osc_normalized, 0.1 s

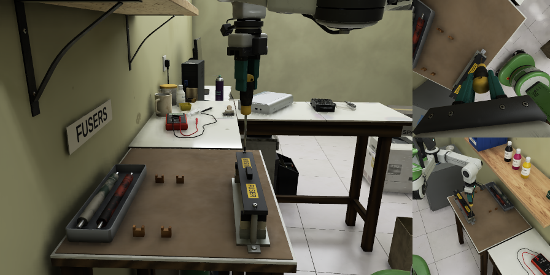R 659 16 261, 0 0 -100, -67 -74 0, 31. Base. Camera 698 876 398, 7 -95 -31, -100 -7 0

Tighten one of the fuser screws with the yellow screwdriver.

[0.001, 0.001, 0.012, 0.000, 0.000, 0.000, 0.54, 0.000, 0.000, 0.000]
